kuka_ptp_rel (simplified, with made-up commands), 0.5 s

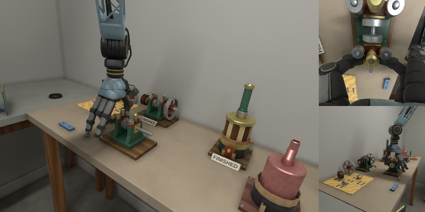R joints 37 37 34 123 -40 31 -142, 589 -78 931, 0 0 -100, -98 19 0, 32, tips 0 -30 158, 30 106 171, 0 25 160, -30 97 176. Torso joints 566. Base. Camera 68 -464 1253, 87 35 -36, 40 -91 9

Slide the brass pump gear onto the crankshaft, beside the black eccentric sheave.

PTP_REL {A1 0.52, A2 0.11, A3 -0.07, A4 -0.03, A5 -0.10, A6 -0.06, A7 -0.50}
GRIP(17.3)
SET_thumb({thumb_x 0.0, thumb_y -2.2, thumb_z 1.1})
SET_middle({middle_x 0.0, middle_y 3.8, middle_z 2.9})
SET_ring({ring_x 0.0, ring_y 0.1, ring_z -1.1})
